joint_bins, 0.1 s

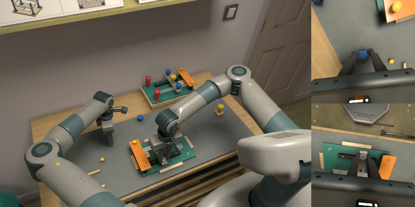R joints 91 13 -99 115 -94 81 -77, 458 30 75, 0 0 -100, 0 100 0, 22. L joints 85 33 -96 84 -93 81 -48, 683 211 39, 0 0 -100, -99 16 0, 47. Torso joints 674. Base. Camera -33 321 1014, 62 -30 -72, -41 -91 3

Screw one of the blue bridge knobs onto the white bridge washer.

128 128 128 128 128 128 128 32 128 128 128 128 128 128 128 51 128 128 128 128
